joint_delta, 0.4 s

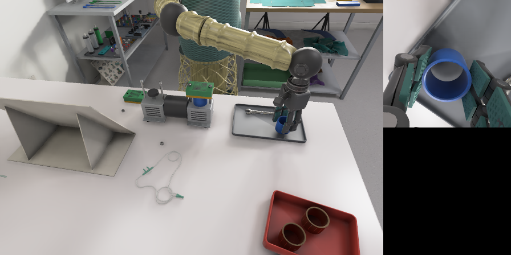R joints 101 -12 77 54 107 84 -48, 805 340 47, 0 0 -100, -93 -38 0, 50. Torso joints 434. Base. Camera 1403 111 603, -69 -13 -71, -13 99 -5

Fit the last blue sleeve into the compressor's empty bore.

R548583517604518519560490 B500500500
